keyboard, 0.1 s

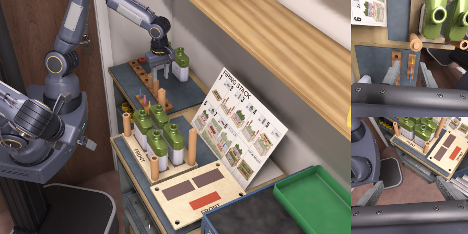R -275 860 847, 21 84 50, 93 0 -38, 110. L -48 1045 1395, 1 100 -1, -89 0 -46, 40. Base. Camera 1300, 1 67 74, 100 -1 0

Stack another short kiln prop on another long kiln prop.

R> w1 L> a3 f12 w20
